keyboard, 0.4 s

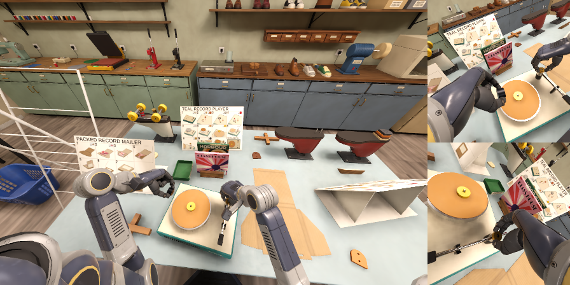R 63 600 272, 0 100 -1, -54 1 84, 17, tips 13 31 124, 24 62 125, 6 64 126, -10 43 56, -22 42 51. L -165 499 264, 40 91 -14, -31 -1 -95, 9, tips 15 -31 124, 15 -65 125, 7 -45 63, -10 -43 55, -22 -42 50. Base. Camera 737, 0 69 73, 100 0 0

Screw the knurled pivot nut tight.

R> a1 w1 e9 x17 thumb 1 0 0 middle -1 -1 -1 L> x9
